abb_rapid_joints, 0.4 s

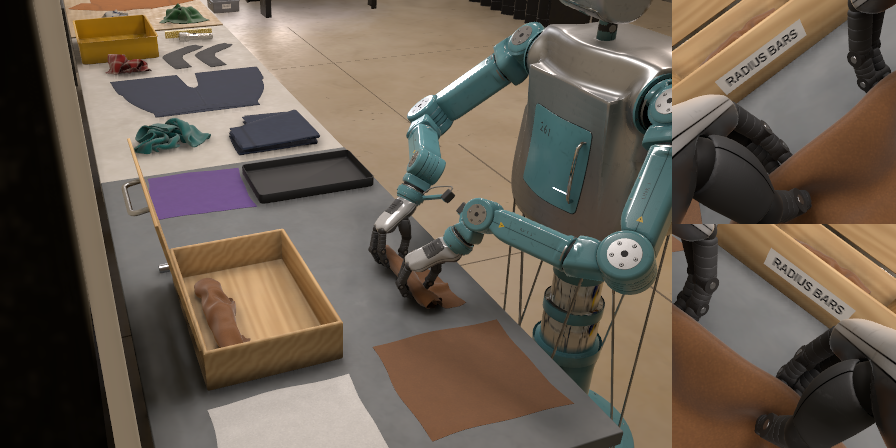R joints 48 30 -71 103 20 -65 70, 480 -55 881, 0 21 -98, 99 11 2, 19, tips 16 31 124, 21 66 126, 4 64 126. L joints 45 30 -67 104 20 -65 68, 477 65 880, -1 -21 -98, -100 10 -1, 20, tips 16 -32 124, 20 -68 126, 4 -67 125. Torso joints 372. Base. Camera 1075 1196 1736, -30 -82 -48, -94 34 0
T_ROB_R: MoveAbsJ [47.6,29.8,-70.9,103.4,19.6,-64.5,70.3], vmax, fine, tool0;
T_ROB_R: g_MoveTo 18.7;
T_ROB_R: Set_thumb [16.3,30.8,123.8];
T_ROB_R: Set_index [21.0,65.6,126.0];
T_ROB_R: Set_middle [3.7,63.5,125.7];
T_ROB_L: MoveAbsJ [44.6,30.5,-67.1,104.4,19.6,-65.4,67.6], vmax, fine, tool0;
T_ROB_L: g_MoveTo 20.2;
T_ROB_L: Set_thumb [15.5,-32.3,123.7];
T_ROB_L: Set_index [19.8,-68.2,125.6];
T_ROB_L: Set_middle [4.2,-66.7,125.1];
Set_torso [371.8];
Set_base [0.0,0.0,0.0];

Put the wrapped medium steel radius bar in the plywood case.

T_ROB_R: MoveAbsJ [47.8,30.2,-70.7,104.4,20.0,-65.2,70.2], vmax, fine, tool0;
T_ROB_R: g_MoveTo 3.8;
T_ROB_R: Set_thumb [19.3,65.2,108.4];
T_ROB_R: Set_index [20.0,39.8,115.7];
T_ROB_R: Set_middle [4.2,51.1,120.4];
T_ROB_L: MoveAbsJ [44.9,30.6,-66.9,105.1,19.9,-66.1,67.6], vmax, fine, tool0;
T_ROB_L: g_MoveTo 5.2;
T_ROB_L: Set_thumb [19.5,-65.0,108.4];
T_ROB_L: Set_index [19.8,-42.5,115.8];
T_ROB_L: Set_middle [4.3,-55.6,120.6];
Set_base [0.0,0.1,0.0];
